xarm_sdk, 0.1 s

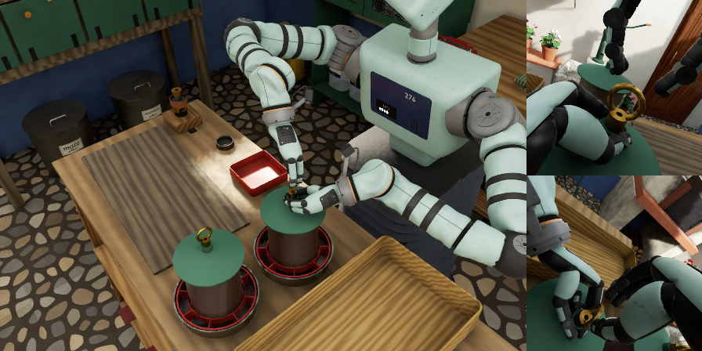R 500 37 271, 0 -1 -100, 42 91 -1, 26, tips 13 20 105, 18 58 105, 4 59 105. L 505 27 199, 28 -88 -38, -95 -30 0, 0, tips 15 -32 102, 15 -44 102, 6 -39 52. Base. Camera 976 597 936, -43 -60 -67, -78 62 -5
right.set_servo_cartesian([500.1, 37.4, 270.9, -179.6, 0.3, 155.0])
right.set_gripper_position(272)
right.move_thumb(12.6, 20.2, 104.7)
right.move_index(17.9, 58.4, 105.0)
right.move_middle(3.7, 58.8, 105.1)
left.set_servo_cartesian([504.8, 26.6, 198.8, -180.0, -67.7, -72.3])
left.set_gripper_position(0)
left.move_thumb(14.8, -32.2, 101.9)
left.move_index(14.7, -43.6, 102.5)
left.move_middle(5.6, -39.2, 52.2)
base.move(0.0, 0.0, 0.0)

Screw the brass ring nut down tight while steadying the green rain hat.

right.set_servo_cartesian([499.3, 37.3, 270.6, -179.8, -0.2, 176.5])
right.set_gripper_position(274)
right.move_thumb(12.6, 20.0, 104.0)
right.move_index(18.0, 58.3, 105.5)
right.move_middle(3.7, 59.1, 105.1)
left.set_servo_cartesian([505.3, 26.3, 197.2, -180.5, -67.8, -71.9])
left.move_thumb(16.0, -60.1, 86.0)
left.move_index(18.8, -22.6, 90.4)
left.move_middle(5.6, -38.2, 53.4)
base.move(0.2, 0.1, 0.0)
